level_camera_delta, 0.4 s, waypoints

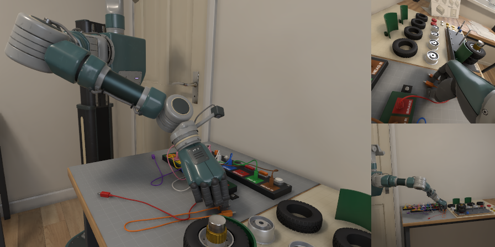R 81 277 464, 28 95 11, 35 0 -94, 7, tips 15 31 125, 16 63 125, 6 43 74, -10 41 66, -21 39 59. Base. Camera 293, 1 21 98, 100 -3 0

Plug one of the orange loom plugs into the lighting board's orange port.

R500502499500500500493t500507500i500497501m500500500r500500500l500500500 B500500500
